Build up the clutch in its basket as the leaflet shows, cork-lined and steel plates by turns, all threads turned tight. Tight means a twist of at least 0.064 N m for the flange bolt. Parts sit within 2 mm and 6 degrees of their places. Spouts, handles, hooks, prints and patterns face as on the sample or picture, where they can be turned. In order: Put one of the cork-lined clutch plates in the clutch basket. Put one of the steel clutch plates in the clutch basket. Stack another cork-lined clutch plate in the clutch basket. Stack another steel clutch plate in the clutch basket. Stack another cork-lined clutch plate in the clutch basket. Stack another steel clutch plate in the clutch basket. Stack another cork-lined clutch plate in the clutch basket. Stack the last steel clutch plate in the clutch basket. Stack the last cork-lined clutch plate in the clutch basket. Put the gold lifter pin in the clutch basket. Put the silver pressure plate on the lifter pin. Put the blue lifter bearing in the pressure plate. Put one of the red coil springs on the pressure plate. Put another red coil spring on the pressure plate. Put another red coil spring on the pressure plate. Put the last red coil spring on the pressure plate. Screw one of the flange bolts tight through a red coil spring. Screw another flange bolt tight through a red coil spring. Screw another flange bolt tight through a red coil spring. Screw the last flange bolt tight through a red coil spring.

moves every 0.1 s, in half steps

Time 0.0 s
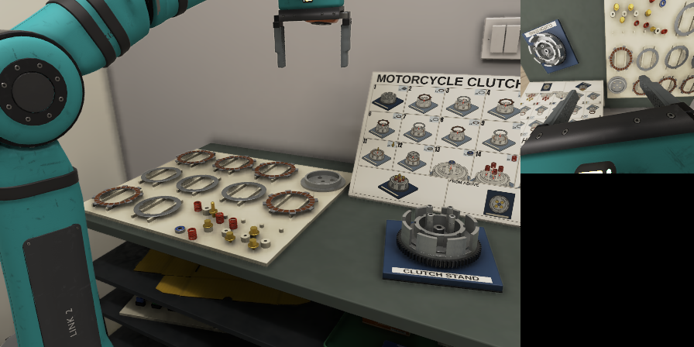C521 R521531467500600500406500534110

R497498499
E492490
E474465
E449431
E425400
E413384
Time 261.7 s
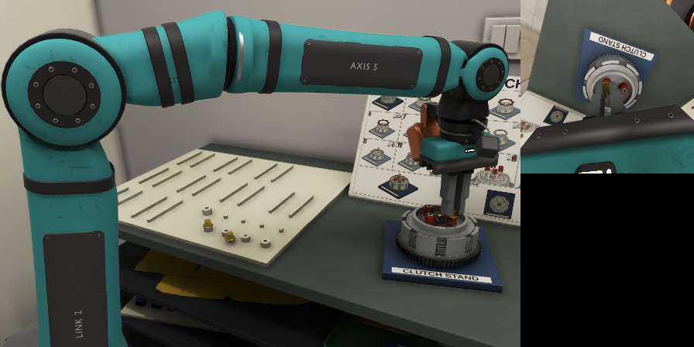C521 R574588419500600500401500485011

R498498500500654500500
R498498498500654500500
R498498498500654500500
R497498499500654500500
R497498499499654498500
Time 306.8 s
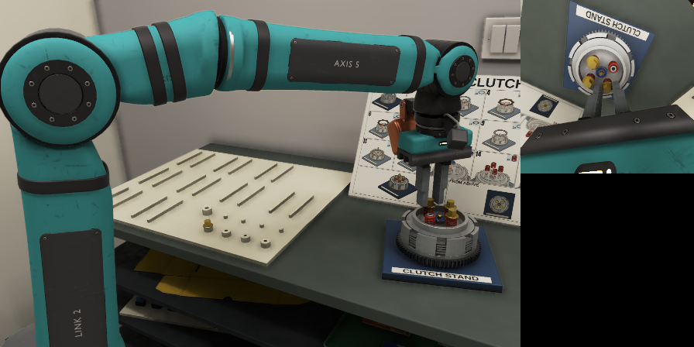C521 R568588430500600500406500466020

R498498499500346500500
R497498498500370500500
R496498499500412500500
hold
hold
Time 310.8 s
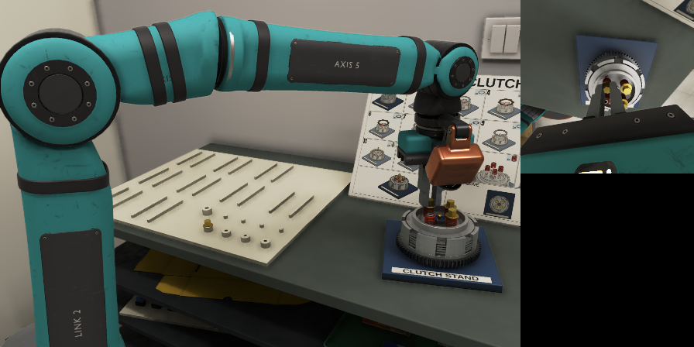C521 R568588430500600500600500501011

R498498500500518500500
R498498500500514500500
R498498498500496500500
hold
hold
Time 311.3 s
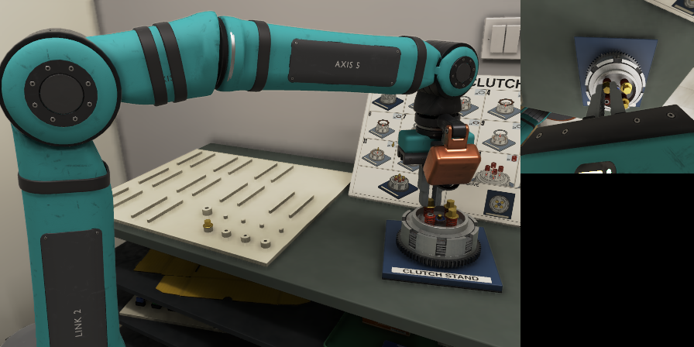C521 R568588430500600500600500498011

hold
hold
R498498498500500500510
R498498498500500500509
hold
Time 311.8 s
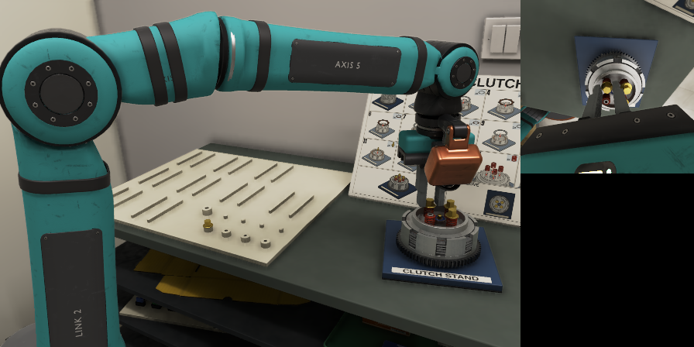C521 R568588430500600500600500499020

hold
R496490500
R496476500
R488462502500498498500
R470452506500490498500
R442456512500480498503
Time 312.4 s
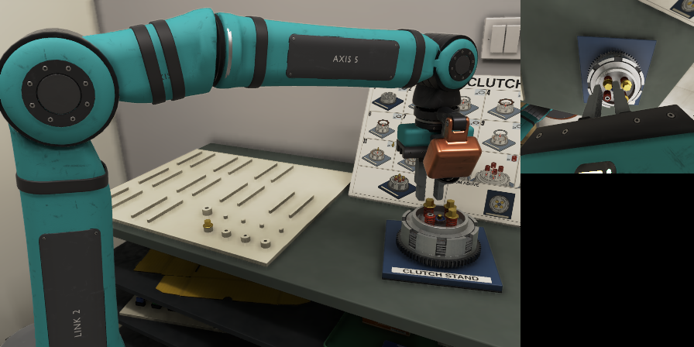C521 R567584430500600500600500500020

R412474518500468500500
R389494523500458500500
R376506525500452500500
R370512528500448500500
R368514528500448500500
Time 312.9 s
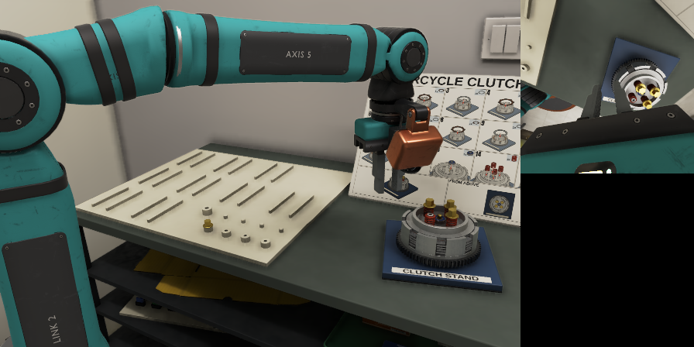C521 R548582435501600499597499525023

R369514527502446501500
R368514529502446501500
R368514529501446503500
R368516530499448502500
R369516528499448502500
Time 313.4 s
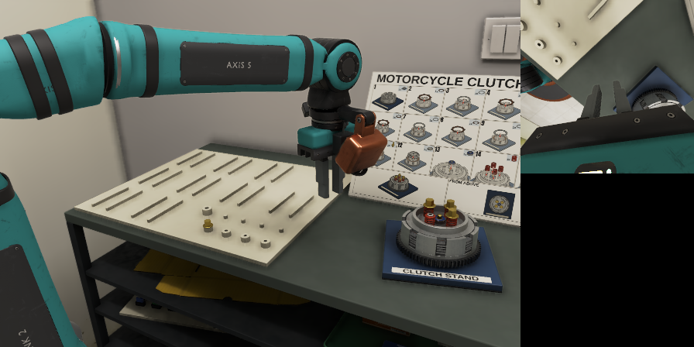C521 R523586440500600500582500557023

R368514528500448500500
R368514527502448501500
R368514528501448501500
R369516527501446501500
R369516530501446502500
